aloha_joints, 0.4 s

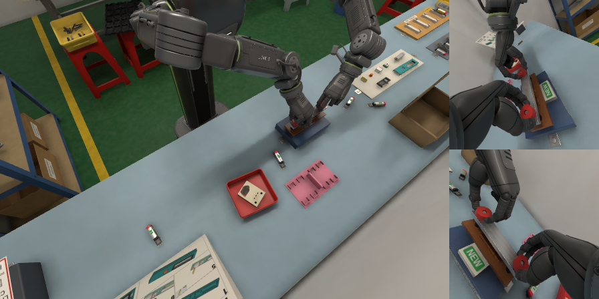R joints 117 13 -124 103 69 -52 91, 538 18 99, 1 0 -100, 98 17 1, 20, tips 8 22 104, 21 54 105, 4 56 105, -8 35 48, -18 34 44. L joints 97 46 -102 89 121 -55 -47, 548 140 99, 0 0 -100, -19 98 0, 22, tips 14 -22 104, 20 -56 105, 5 -56 106, -8 -34 48, -18 -34 44. Torso joints 646. Base. Camera 703 -425 675, -36 28 -89, 63 77 -1
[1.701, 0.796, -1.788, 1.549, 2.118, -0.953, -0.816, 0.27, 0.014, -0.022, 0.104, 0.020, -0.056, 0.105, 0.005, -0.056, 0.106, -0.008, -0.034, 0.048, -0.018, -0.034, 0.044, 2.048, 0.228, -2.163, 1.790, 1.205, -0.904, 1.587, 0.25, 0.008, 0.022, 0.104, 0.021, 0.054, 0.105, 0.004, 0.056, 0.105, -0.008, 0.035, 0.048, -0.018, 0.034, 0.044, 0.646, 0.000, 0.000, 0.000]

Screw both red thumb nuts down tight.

[1.692, 0.791, -1.776, 1.532, 2.132, -0.974, -0.852, 0.29, 0.014, -0.021, 0.104, 0.020, -0.057, 0.105, 0.005, -0.058, 0.106, -0.008, -0.033, 0.049, -0.017, -0.033, 0.044, 2.049, 0.220, -2.161, 1.787, 1.210, -0.928, 1.616, 0.27, 0.008, 0.021, 0.104, 0.021, 0.055, 0.105, 0.004, 0.057, 0.105, -0.008, 0.035, 0.049, -0.017, 0.033, 0.044, 0.646, 0.000, 0.000, 0.000]
